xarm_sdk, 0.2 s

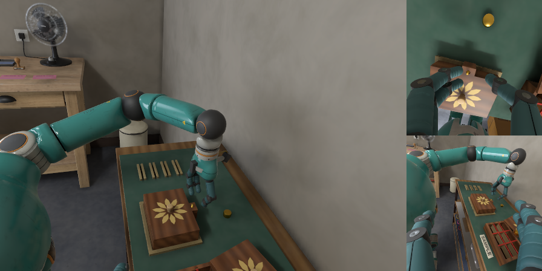R 243 -206 1122, 36 88 -29, 92 -28 28, 126, tips 0 -75 146, 12 74 147, -12 74 147. L 538 71 968, 0 3 -100, 20 -98 -3, 36, tips 0 27 146, 12 -26 146, -12 -26 147. Base. Camera 311 -433 1481, 34 80 -50, 94 -33 11
right.set_servo_cartesian([243.4, -206.4, 1121.6, 135.8, -66.0, 114.5])
right.set_gripper_position(850)
right.move_thumb(0.0, -74.9, 145.6)
right.move_index(11.5, 73.6, 146.7)
right.move_middle(-11.5, 73.6, 146.7)
left.set_servo_cartesian([537.9, 71.1, 967.6, -178.2, -0.3, 11.6])
left.set_gripper_position(241)
left.move_thumb(0.0, 26.9, 145.7)
left.move_index(11.5, -26.1, 146.4)
left.move_middle(-11.5, -25.9, 146.7)
base.move(0.0, 0.0, 0.0)

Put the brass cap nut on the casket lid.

right.set_servo_cartesian([243.4, -206.6, 1121.5, 135.7, -66.0, 114.5])
left.set_servo_cartesian([565.8, 67.9, 967.6, -178.4, -0.1, 26.2])
left.set_gripper_position(242)
left.move_thumb(0.0, 26.6, 145.4)
left.move_index(11.5, -26.2, 146.3)
left.move_middle(-11.5, -26.1, 146.7)
base.move(-0.1, 0.0, 0.0)
